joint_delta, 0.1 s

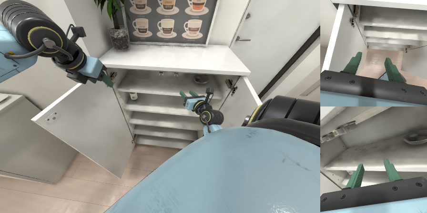R joints -19 -8 38 134 -147 36 -17, 357 -450 984, 93 -34 -15, -36 -92 -14, 51. L joints 91 10 -76 92 -107 80 27, 487 -88 1139, 36 -35 -87, -79 -60 -9, 59. Torso joints 337. Camera 84 -49 1369, 54 -42 -73, -62 -79 0

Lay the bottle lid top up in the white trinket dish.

done
